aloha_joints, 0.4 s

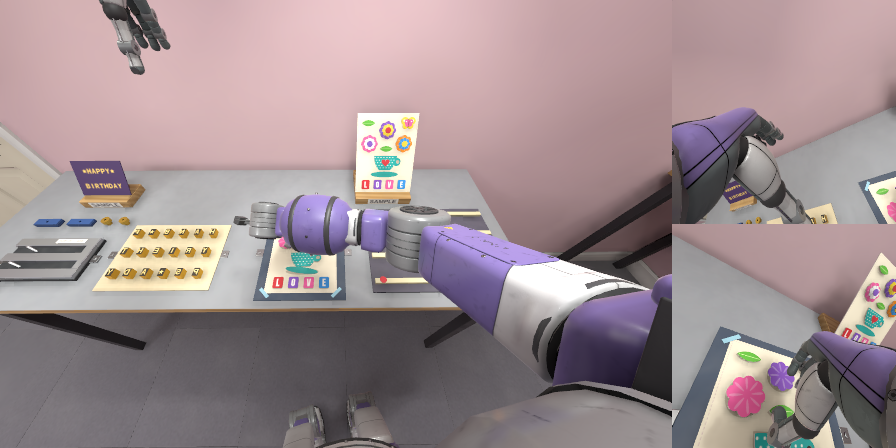R joints 63 4 -83 70 18 -88 101, 499 25 44, 1 0 -100, 86 -52 0, 29, tips 16 17 109, 16 77 110, 6 44 74, -10 40 65. L joints 99 34 -49 85 58 -103 36, 552 182 492, 0 0 -100, -100 0 0, 96, tips 15 12 123, 21 -106 124, 4 -106 125, -13 -107 122. Torso joints 532. Base. Head -11 52. Camera 86 -15 596, 61 -12 -78, -20 -98 0
[1.736, 0.585, -0.860, 1.478, 1.009, -1.795, 0.637, 1.00, 0.015, 0.012, 0.123, 0.021, -0.106, 0.124, 0.004, -0.106, 0.125, -0.013, -0.107, 0.122, 1.100, 0.062, -1.451, 1.215, 0.310, -1.530, 1.771, 0.30, 0.016, 0.017, 0.109, 0.016, 0.077, 0.110, 0.006, 0.044, 0.074, -0.010, 0.040, 0.065, 0.532, 0.000, 0.000, 0.000, -0.198, 0.899]

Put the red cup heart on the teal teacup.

[1.734, 0.585, -0.861, 1.477, 1.008, -1.794, 0.636, 1.00, 0.015, 0.012, 0.123, 0.021, -0.106, 0.124, 0.004, -0.106, 0.125, -0.013, -0.107, 0.122, 1.086, 0.407, -1.465, 1.616, 0.333, -1.544, 1.756, 0.25, 0.017, 0.020, 0.107, 0.016, 0.074, 0.107, 0.006, 0.044, 0.073, -0.010, 0.040, 0.066, 0.533, 0.000, 0.000, 0.000, -0.198, 0.899]
